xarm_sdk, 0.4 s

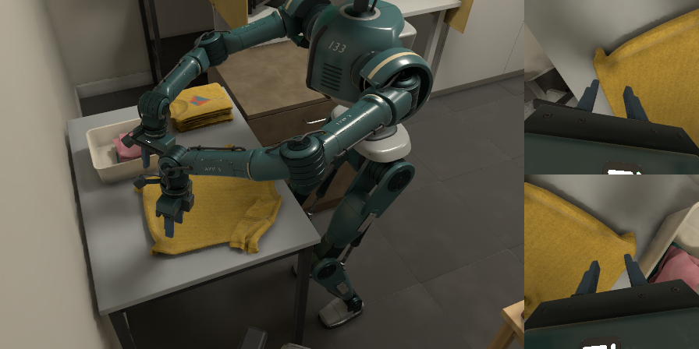R 601 -61 102, 15 -2 -99, 63 -77 11, 45. L 602 152 79, 15 1 -99, -63 -77 -10, 44. Base. Camera 694 967 988, -28 -68 -68, -92 38 0
right.set_servo_cartesian([601.1, -61.0, 102.0, 173.6, -5.8, 39.6])
right.set_gripper_position(344)
left.set_servo_cartesian([602.2, 152.2, 79.4, -174.2, -6.1, -39.6])
left.set_gripper_position(342)
base.move(0.0, 0.0, 0.0)

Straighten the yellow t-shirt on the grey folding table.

right.set_servo_cartesian([598.1, -62.1, 98.2, 176.2, -6.3, 23.5])
left.set_servo_cartesian([598.5, 155.9, 71.1, -177.0, -6.5, -23.4])
